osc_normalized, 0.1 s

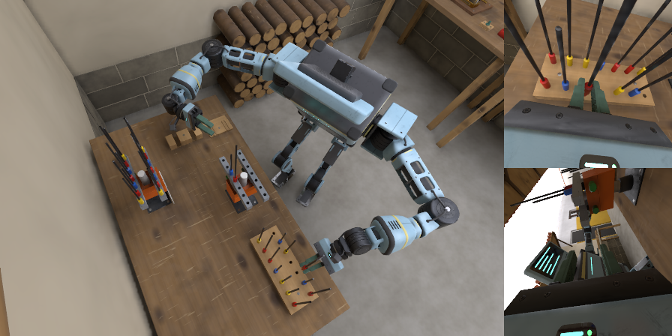R 493 -322 938, -7 100 0, 0 0 -100, 44. L 669 291 847, 73 -38 -57, -46 -89 -1, 14. Base. Camera 948 181 1876, -40 -24 -88, -63 78 7

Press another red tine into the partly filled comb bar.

[0.000, 0.000, 0.000, 0.000, 0.000, 0.000, 0.20, -0.056, -0.066, 0.092, 0.001, 0.000, -0.011, 0.99, 0.000, 0.000, 0.000]
